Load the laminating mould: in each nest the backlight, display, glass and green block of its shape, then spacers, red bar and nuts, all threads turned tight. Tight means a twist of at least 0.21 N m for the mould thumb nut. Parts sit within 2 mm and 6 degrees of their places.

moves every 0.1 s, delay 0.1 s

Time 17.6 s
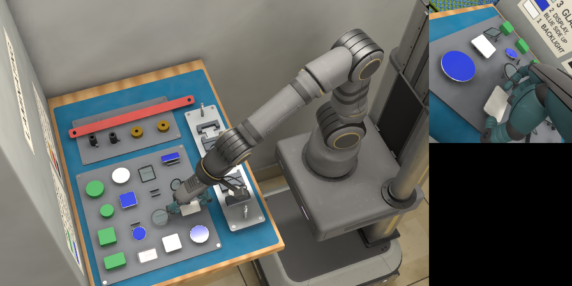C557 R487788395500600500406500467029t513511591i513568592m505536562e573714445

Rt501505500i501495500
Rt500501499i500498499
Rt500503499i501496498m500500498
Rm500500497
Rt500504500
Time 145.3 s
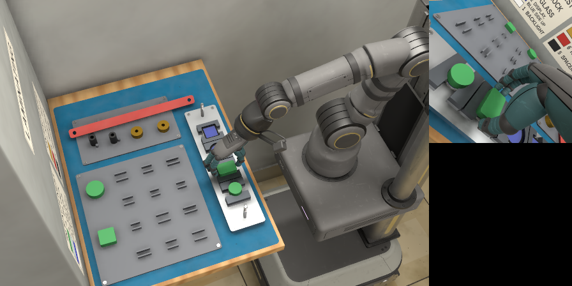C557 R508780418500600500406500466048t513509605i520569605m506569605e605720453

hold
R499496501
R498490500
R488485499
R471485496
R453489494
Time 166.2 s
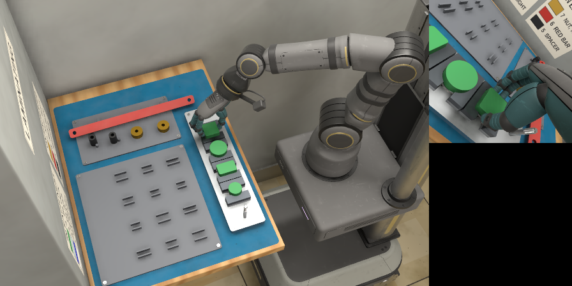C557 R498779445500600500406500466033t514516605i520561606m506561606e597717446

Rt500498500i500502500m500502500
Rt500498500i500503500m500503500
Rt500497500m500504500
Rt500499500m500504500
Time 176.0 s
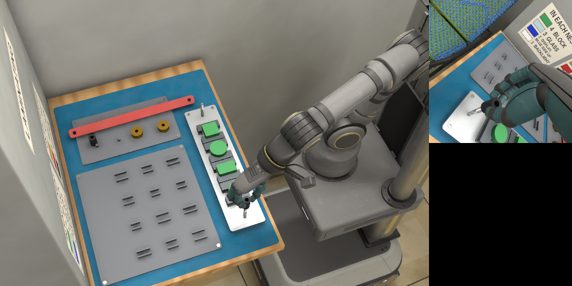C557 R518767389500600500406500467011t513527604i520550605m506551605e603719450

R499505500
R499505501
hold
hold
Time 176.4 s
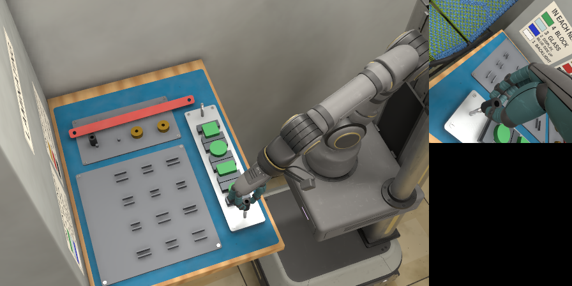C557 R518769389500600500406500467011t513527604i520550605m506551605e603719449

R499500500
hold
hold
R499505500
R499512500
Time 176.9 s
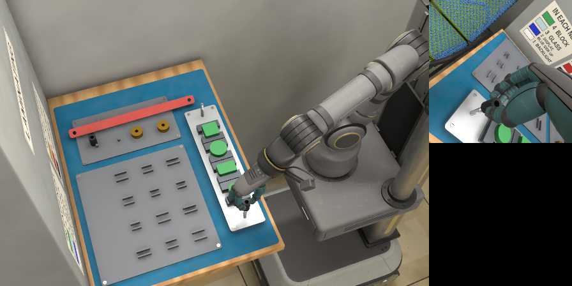C557 R518769389500600500406500467011t513527604i520550605m506551605e603719449

R499520500
R499525501
R499525501
R499521500
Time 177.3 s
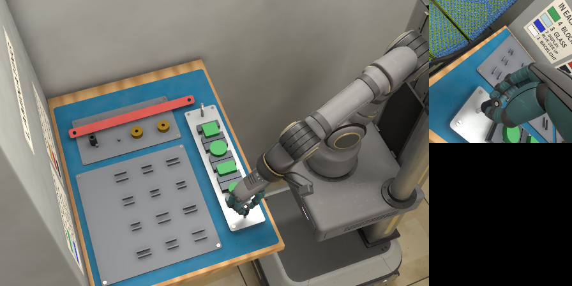C557 R518776389500600500406500467011t513527604i520550605m506551605e603719449

R499514500
hold
hold
hold
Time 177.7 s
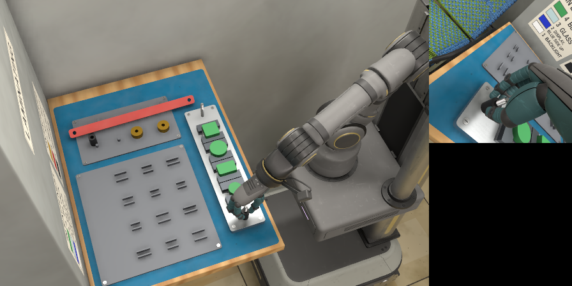C557 R518780389500600500406500467011t513527604i520550605m506551605e602719449

Ri499495498
hold
Rt500504499i499498499m500497499
Rt501500500i500501500m500500501
Rt500499500i500501500m500501500
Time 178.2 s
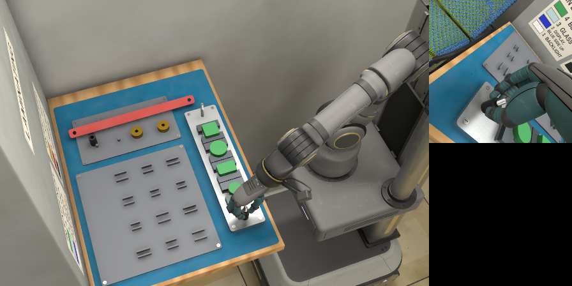C557 R518780389500600500406500467012t513526604i520550605m506552606e602719449

Rt500499500i500502500m500502500
Rt500498500i500502500m500502499
Rt500497500i500503500m500503499
Ri500503500
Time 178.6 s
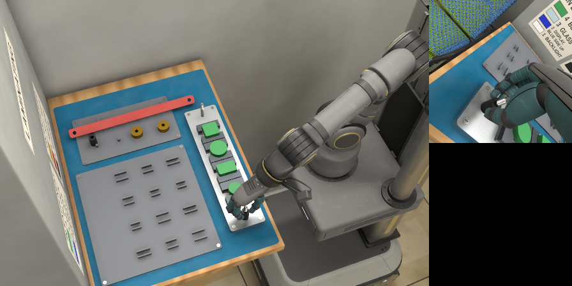C557 R518780389500600500406500467016t513524604i520553605m506554605e602719449

Ri500503500m500503500
Ri500503500
hold
hold
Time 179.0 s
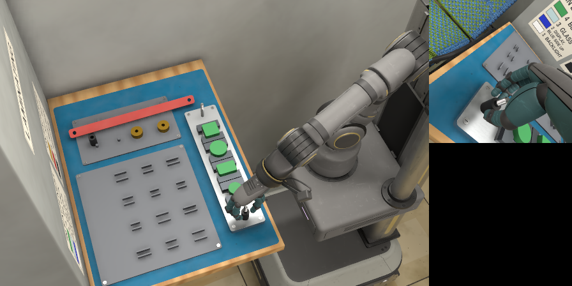C557 R518780389500600500406500467022t513522604i520557605m506557605e602719449

Rt500499500
R499496500
R499489500
R496479503
R489468506
R476467514
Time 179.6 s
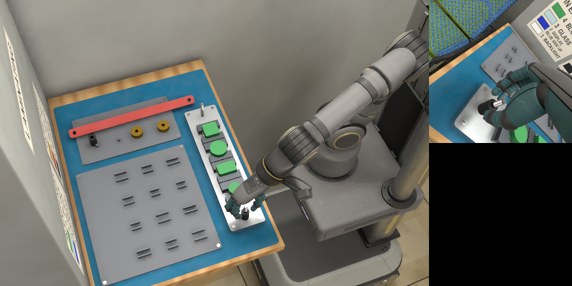C557 R518776389500600500406500467023t513522604i520557605m506557605e603719449

R460476523
R447488531
R439496535
R437499537
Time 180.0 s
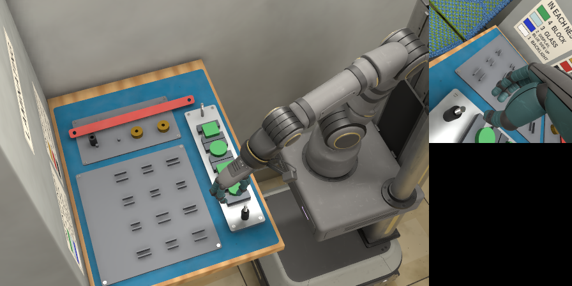C557 R505768396500600500406500466023t513522604i520557605m506557605e594716449

R436500537
R436501537
R436501537
R436500537
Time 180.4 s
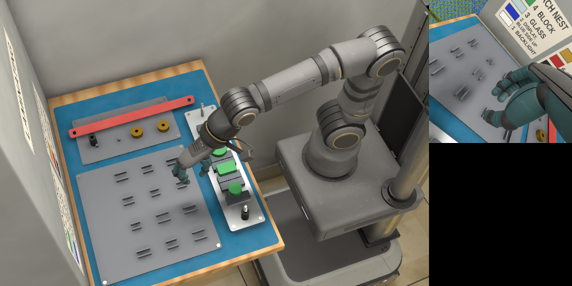C557 R484768408501600500406501467023t513522604i520557605m506557605e579714447

R437500537
R437500537
R437501537
R437501536
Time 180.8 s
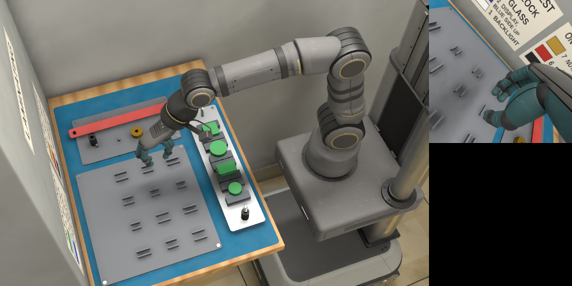C557 R464768420501600500406501467023t513522604i520557605m506557605e561716447

R437500536
R437500536
R436500537499501501500
R442507533
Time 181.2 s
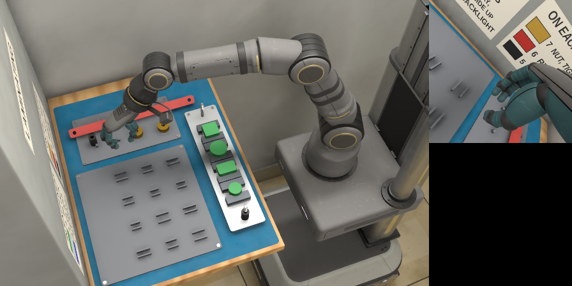C557 R443768431501600500406501467023t513522604i520557605m506557605e542725450

R451517528
R466524520500500501500
R481525511
R492520505
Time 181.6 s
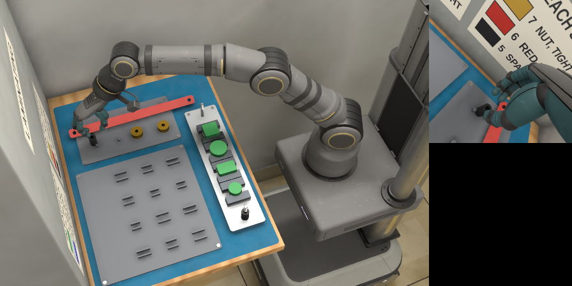C557 R428774440501600499406501467023t513522604i520557605m506557605e528737452

hold
hold
hold
hold
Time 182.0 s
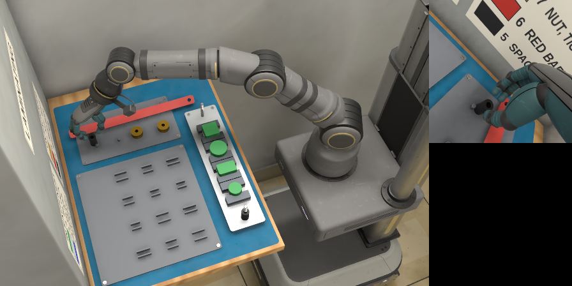C557 R426778441500600500406500467023t513522604i520557605m506557605e528737452

hold
hold
hold
R501500500
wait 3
R500503499
R500507499
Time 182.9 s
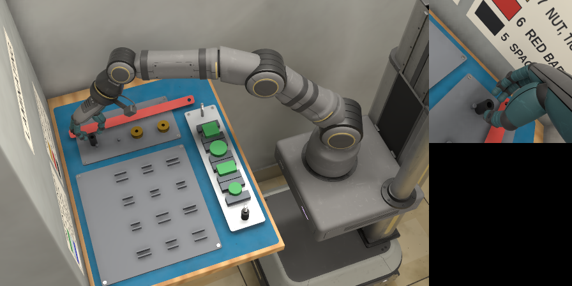C557 R427778441500600500406500467023t513522604i520557605m506557605e529737452

R500510499
R499510500
R500508500
R500506500
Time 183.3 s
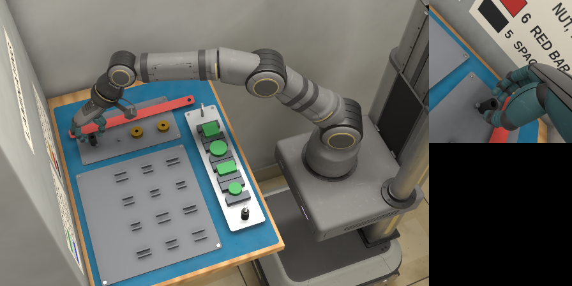C557 R427781440500600500406500467023t513522604i520557605m506557605e529737452

R500503500
hold
hold
Rt500502500i500498500m500497500
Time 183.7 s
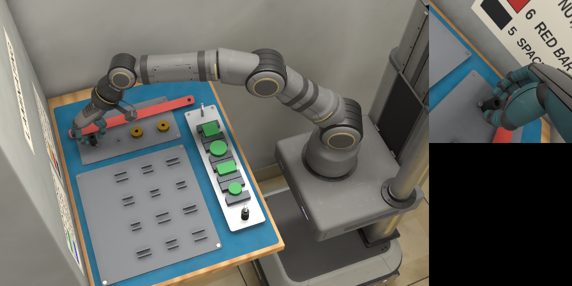C557 R427782440500600500406500467023t513522604i520557605m506557605e529737452

Rt500504500i500496500m500495500
hold
Rt500503500i500496500m500495500
Rt500503500i500496500
Rt500498500i500498500m500499500
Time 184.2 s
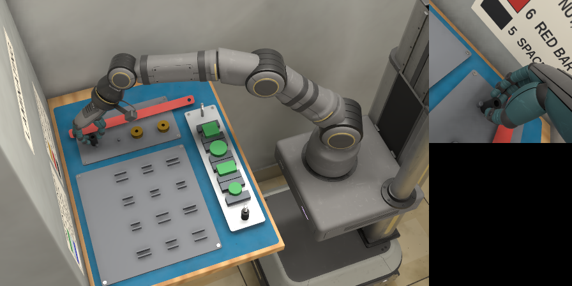C557 R427782440500600500406500467014t513525604i520553605m506552605e529737452

Rt500503499m499498499
Rt500507498i499498499m499497498
Rt501509498m500496498
Rt500509498i499497499m500496498
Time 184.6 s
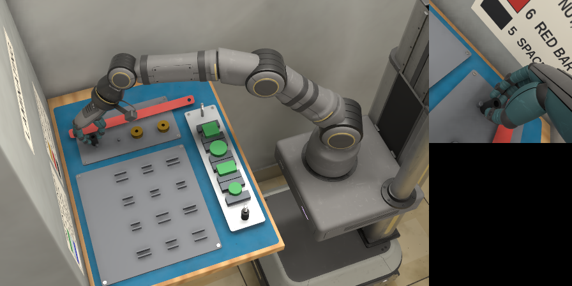C557 R427782440500600500406500467012t513526604i520551605m505551605e529737452

hold
Rt500506499m500496499
Rt500505499
hold
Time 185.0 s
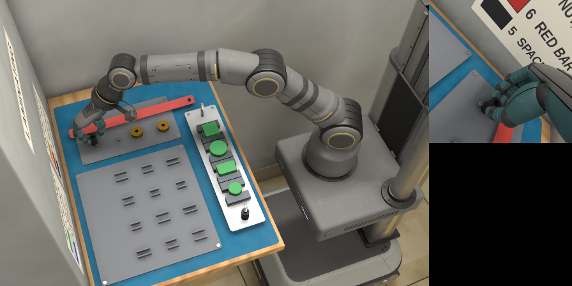C557 R427782440500600500406500467012t513527604i519551605m505551605e529737452

Ri500498499
R500497500
R500492500
R500483500
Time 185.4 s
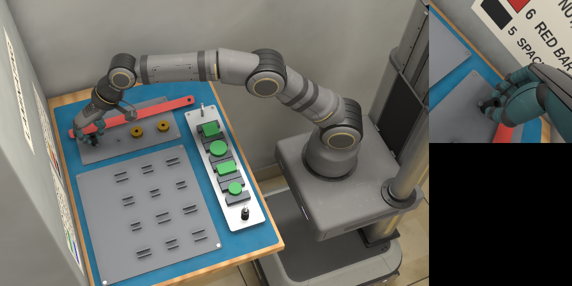C557 R427782440500600500406500467012t513526604i520551605m506551605e529737452

R500472500
R503461501
R508453503
R520457507
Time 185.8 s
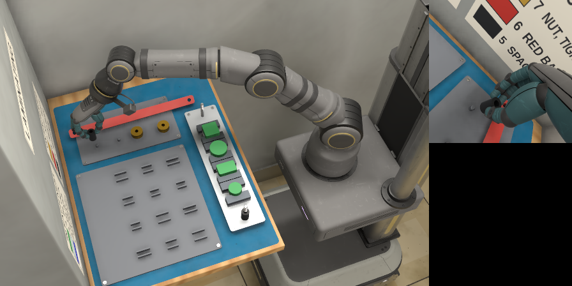C557 R427772440500600499406500467012t513526604i520551605m506551605e528737452

R537471512
R553486515
R562496518
R566500518t499507498
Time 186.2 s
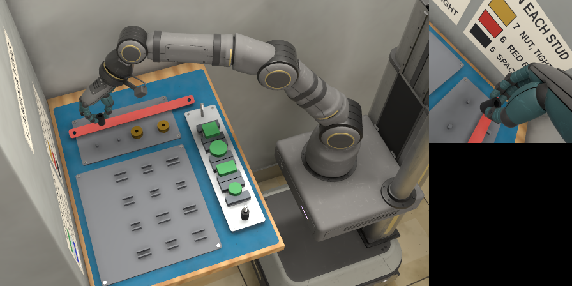C557 R439763444500600499406499467012t513526604i520551605m506551605e544724454

R566501519t499508497
R566501519t499509497i500497499m499495498
R566501519
R566501519i499496499m500494497
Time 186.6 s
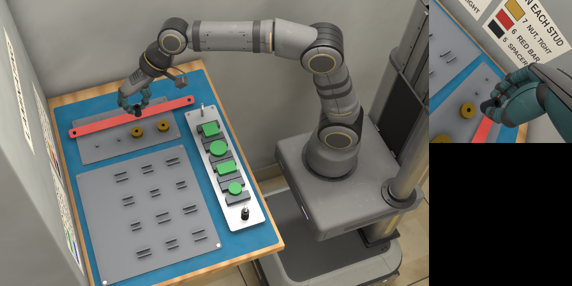C557 R460763450499600500406499467011t513527604i520551604m505551605e565716452

R565500519
R563501519
R558502518
R549505515
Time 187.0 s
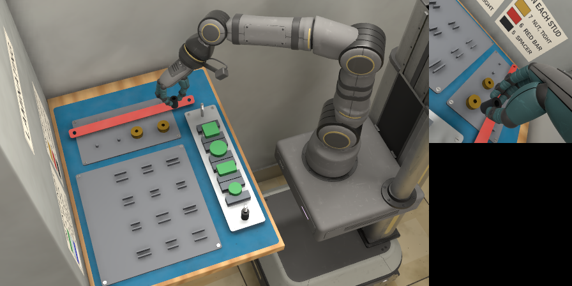C557 R482763457499600500406499467011t512527604i520551605m506551605e583714447

R534508510
R520509506
R509507503
hold
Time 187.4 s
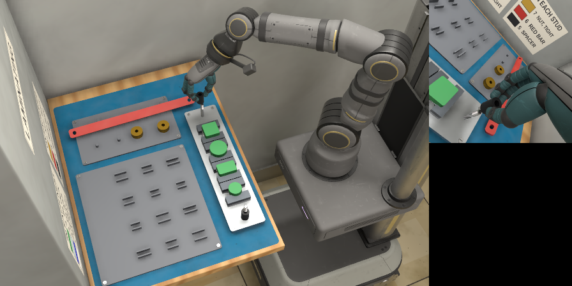C557 R493766460499600499406499467011t512527604i520551605m506551605e591716445

hold
hold
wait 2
R498500500t501509498
hold
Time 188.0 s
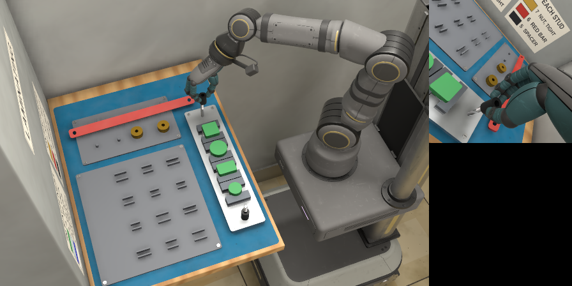C557 R494766460500600500406500467011t512527604i520551605m506551605e591716445

hold
Rt500508498i500498500m499495499
R499500501t500506498i500499500m499496499
hold
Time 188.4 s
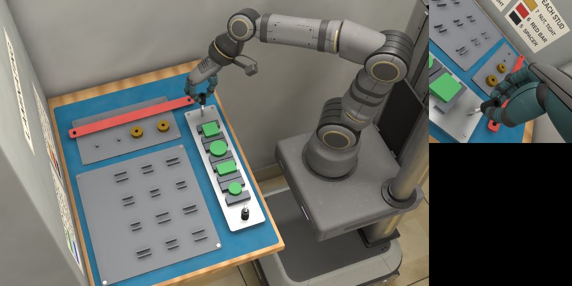C557 R493766460500600500406500467012t513527604i520551605m505551605e591715445

hold
Ri500498499
R499502500
R498503499
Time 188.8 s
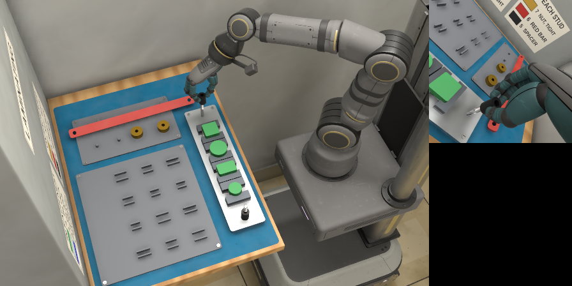C557 R493766460500600500406500467012t513527604i520551605m505551606e590715445

R498504499t500507499m500495498
R499505499t500507498i499497500e498500497
R499505500
R500505500t500508498
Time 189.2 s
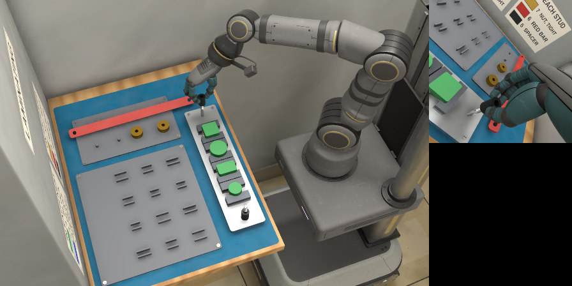C557 R493768460500600500406500467011t513527604i520551605m505551606e590715445

R499504500m500494498
hold
hold
hold
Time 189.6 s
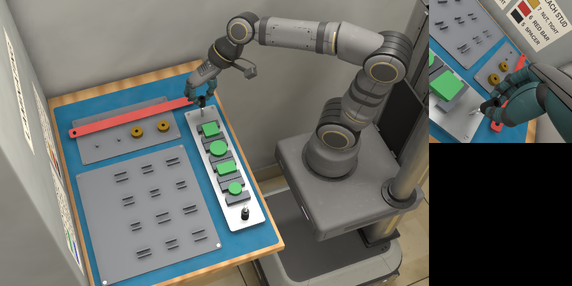C557 R493769460500600499406500467011t513527604i520551605m505551606e590715445

R500506501
R500512501
R500520500
R500524500
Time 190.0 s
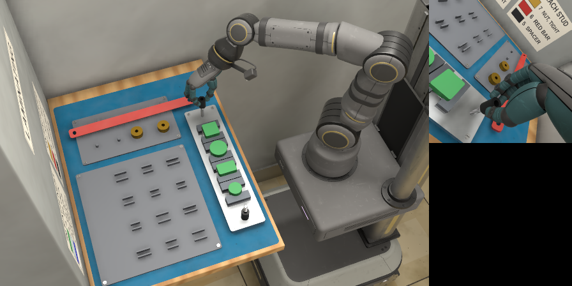C557 R493771460500600499406500467011t513527604i520551605m505551606e590715445

R500524500
R500521500
R500514500t499509497i500496499m500494497
hold
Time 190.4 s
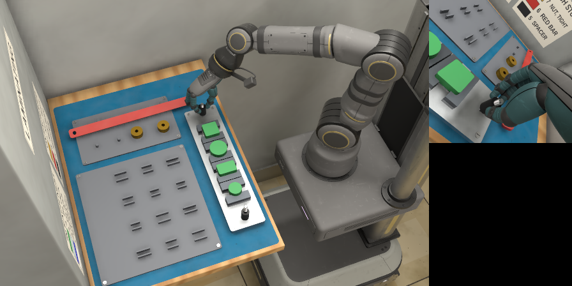C557 R493779460500600499406500467011t513527604i520551605m505551606e589715446

hold
Rt500510497
hold
hold
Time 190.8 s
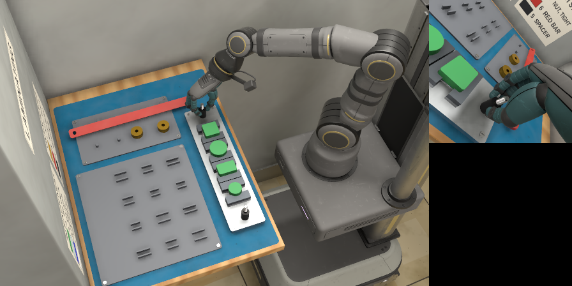C557 R493780460500600500406500467011t512527604i521551605m505551605e589715446

Rt500505499i499498500m500497499
Rt500499500i500499500m500499500
Ri500501500m500501500
Rt500499500i500502500m500502500
Rt500498500i500503500m500502500
Rt500497500i500503500m500503500
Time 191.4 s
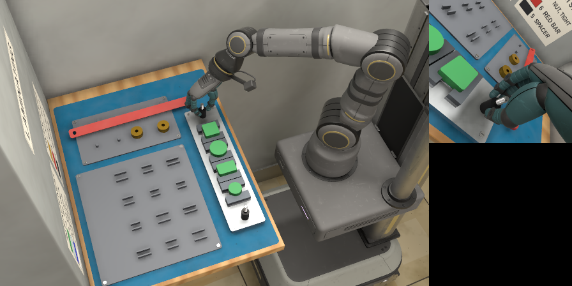C557 R493780460500600500406500467015t512525604i521552606m505553606e589715446

Rt500496500i500504500m500504500
Rt500498500
hold
Rm500501499
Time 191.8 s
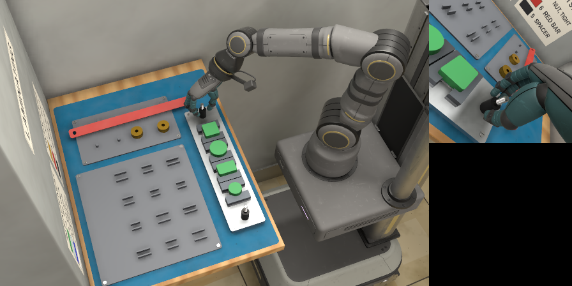C557 R493780460500600500406500467022t512522604i521557606m505557606e589715446

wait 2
R499497500
R499490500
R496479500
R490469500
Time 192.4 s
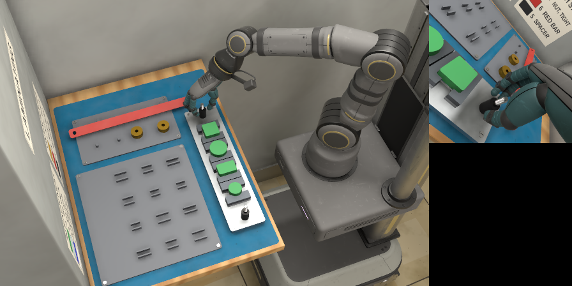C557 R493778460500600500406500467023t512522604i521557606m505557605e589715446

R486468499501505501500t500502500i499498499m500498500
R484477499502512503500t501505499i499496499
R485488498503519505500t500502500i500497500
R484495498503523506500t500501500i500499500
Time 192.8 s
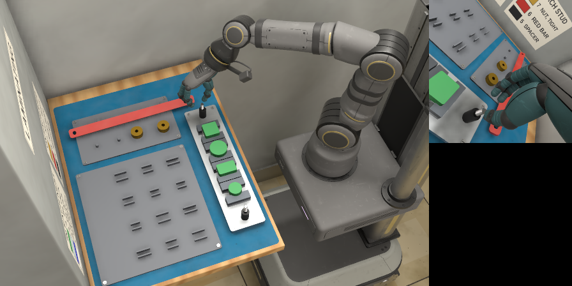C557 R489769460498600501403499474018t513524604i520554605m505556605e589715445

R483498498503524507500t500504499i500498499m500498499
R481499497503524507500t500499500i500499500m500500501
R479499497503524507500t500503500i500498500m500498500
R478500497503524507500t501506498i499497499m500497499
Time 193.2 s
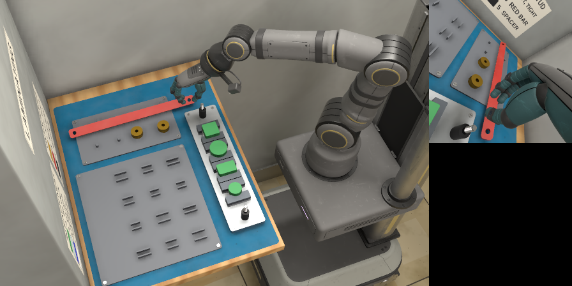C557 R484768459492600506400492501015t513526604i520552605m505555605e589716441

R477500497503524507500t500500501i500501500m500499500
R476500497503524506500
R476500497503524506500e479502482
R476501497503524507500e477502481
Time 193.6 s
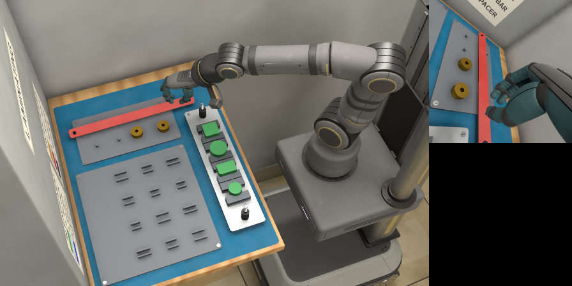C557 R476768458488598512405485527014t513526605i520553605m506553605e583716436

R476501497503524507500e475503482
R476501497503524507500e472504483
R476500497503524507500e470507480
R476500497503524507500e468512473
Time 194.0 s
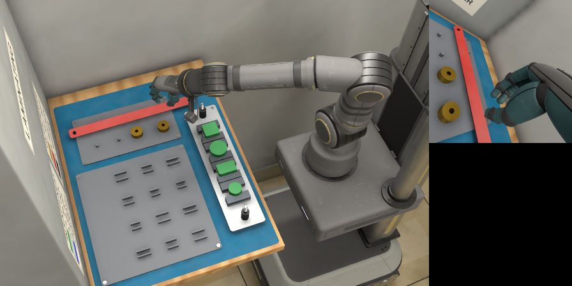C557 R468768458485597520417477551015t513526605i520553605m506554605e575717430

R476501496503524507500
R476502497503524506500
R478504497503524506500
R479504498503524506500
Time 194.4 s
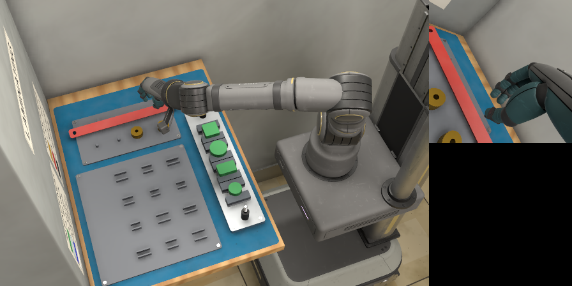C557 R461768457484595527436469570015t513526605i520553605m506554605e563724419

R481504498503524506500
R483504498503524506500
R484511498502520505500
R483523499502513504500
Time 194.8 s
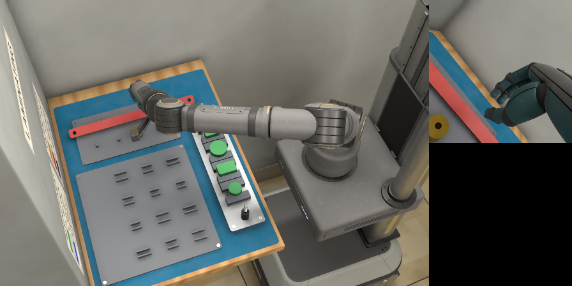C557 R455769456486593535460462583015t513526605i520553605m506554605e551734411

R485530500501507502500
R490530500
R495522500
hold
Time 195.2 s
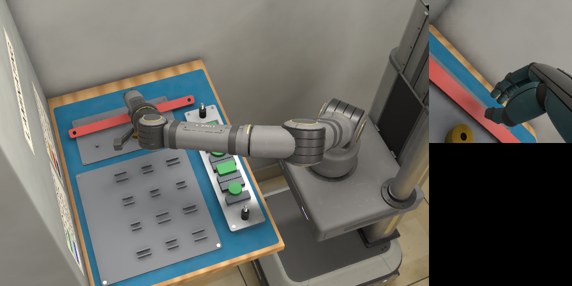C557 R451778456487592537468461586015t513526605i520553605m506554605e545741408

hold
R500501501
hold
hold
